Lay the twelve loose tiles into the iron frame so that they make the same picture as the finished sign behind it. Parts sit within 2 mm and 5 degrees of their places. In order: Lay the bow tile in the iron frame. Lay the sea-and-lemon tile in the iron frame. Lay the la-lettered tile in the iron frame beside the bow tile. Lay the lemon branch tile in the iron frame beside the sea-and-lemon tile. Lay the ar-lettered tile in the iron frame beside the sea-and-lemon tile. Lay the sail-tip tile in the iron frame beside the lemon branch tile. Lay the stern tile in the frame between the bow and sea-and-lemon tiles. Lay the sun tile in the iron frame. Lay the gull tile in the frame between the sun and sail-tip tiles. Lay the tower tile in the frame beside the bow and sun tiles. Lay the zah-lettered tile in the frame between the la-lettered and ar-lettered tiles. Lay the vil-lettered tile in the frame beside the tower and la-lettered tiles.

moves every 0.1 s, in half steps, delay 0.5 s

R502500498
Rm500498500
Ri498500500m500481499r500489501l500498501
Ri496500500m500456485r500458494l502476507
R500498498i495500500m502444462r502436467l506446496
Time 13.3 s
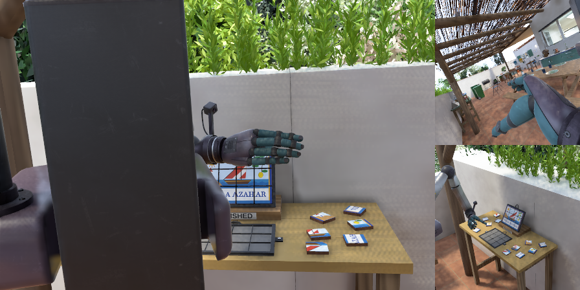C512 R535547469596526507518457411096t515488623i521606624m504606625r487607622l472604602e459466471

Rm502458456r503449447l507439468
Ri498500500m502482468r502476456l504462454
Rl502488463
Rm500499494l500500483
Rm500500496r500501495l501500494
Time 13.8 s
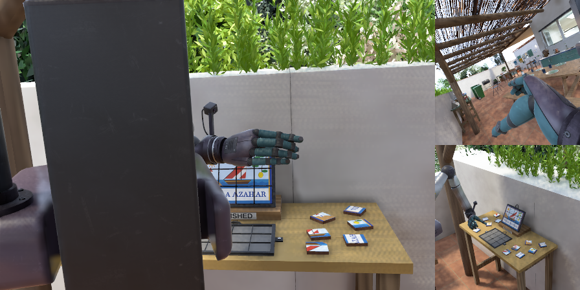C512 R535547469596526507518457411081t515488623i517606624m504562610r488563614l474578609e459466471

Rr500500498
R502498498504500500500m500500498r500500498
R500496500508500498500r500500498
R500492502514500495500r500500498
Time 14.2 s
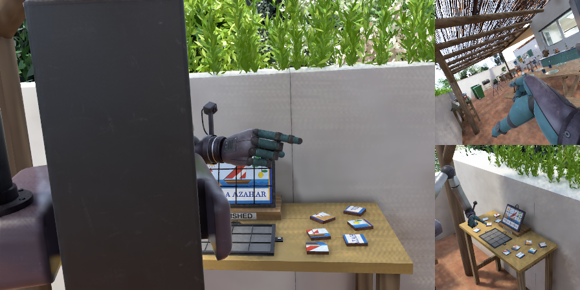C512 R535547469596526507518457411072t515488623i516605624m506544578r490539570l479539562e459466471

R498488502519500491500
R496484504525500488500
R494482504531500488500
R494478506535500486500
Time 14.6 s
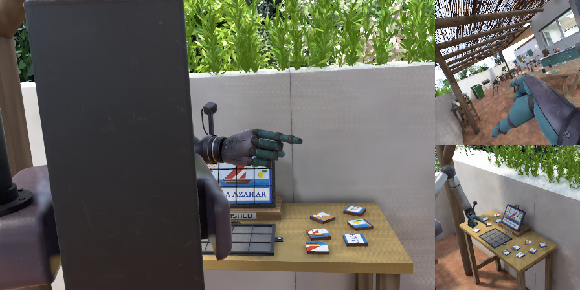C512 R535547469596525508518459411072t515488623i516605624m506544574r490540567l479539560e459465471

R494476504541500483500
R494474506547500481500
R490472507553500479500
R488468505559502476500e489480485
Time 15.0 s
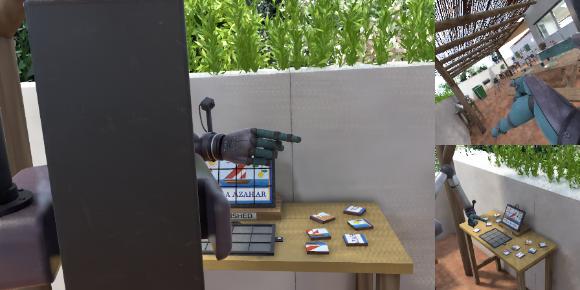C512 R534544470598518511516471406072t515488623i516605624m506544574r490540566l479539559e458464470

R488466503565504474500e489478483
R486466503568504474500e489476481
R484466503572504471500e483476479
R482466501576506469500e483476477
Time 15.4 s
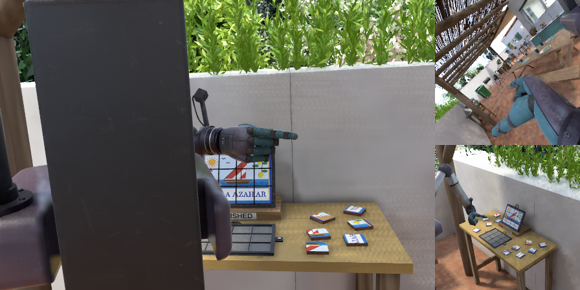C512 R533539471599503514514497401072t515488623i516605624m506544574r490540566l479539559e455461468

R480468499580508469500e482476475
R480470499584508469500e482474473
R478470497586510469500e482472471
R476474498590512466500e482472471
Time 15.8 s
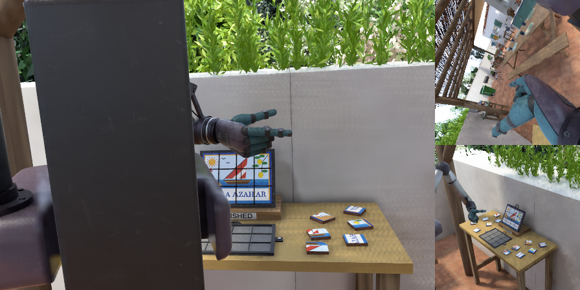C512 R530533472598481508515535407072t515488623i516605624m506544574r490540566l479539559e453457464

R474478498592516466500e484472469
R474482500596518468500e486474467
R472484502598520468500e486472465
R472486504598522468500e486472463
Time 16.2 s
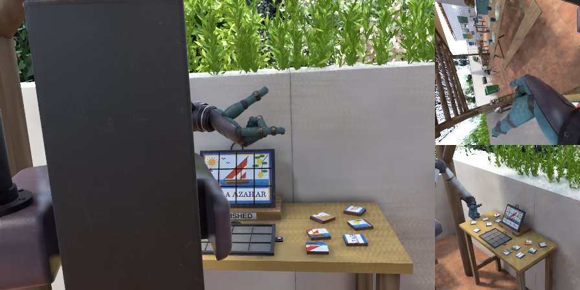C512 R526526472592463489521573435072t515488623i516605624m506544574r490540566l479539559e449452459

R470490506598526470500e488472465
R471492510598528472500e490474463
R469494514600532472500e490472463
R469496518601534474500e492474462
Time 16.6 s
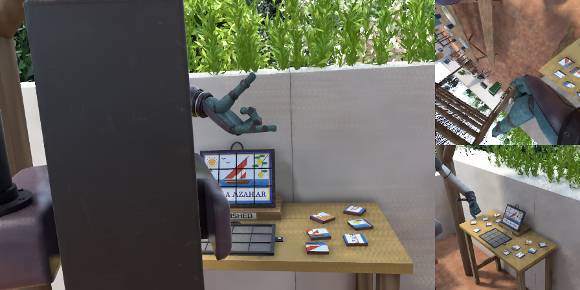C512 R520523471581461456534592482072t515488623i516605624m506544574r490540566l479539559e447447453

R469494522599536476500e494474462
R470494526597538478500e496476460
R472492530595540480500e498476460
R472492534593542482500e498478462
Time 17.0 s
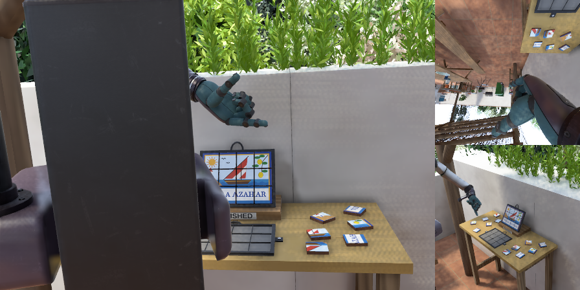C512 R514522471565485426552580529072t515488623i516605624m506544574r490540566l479539559e445442447

R472488536591544486500e500478462
R474486536587544489500e502480462
R474482538586546491500e502480464
R476480538582546493500e504482466
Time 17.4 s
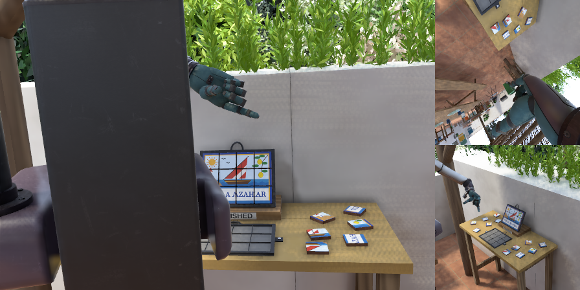C512 R508523476547526416571545554072t515488623i516605624m506544574r490540566l479539559e444438439

R478478537578548495500e504482468
R482476537574546497500e506484468
R484474535570546500500e506486470
R486472533566544500500e508486471
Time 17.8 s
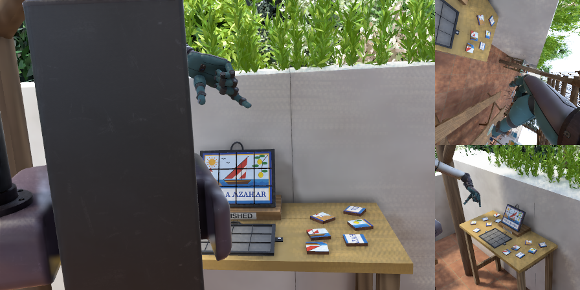C512 R502522483530567431588509547072t515488623i516605624m506544574r490540566l479539559e444434432

R488472529560544502500
R490472527556542502500
R491472523552540505500
R493472520546536505500
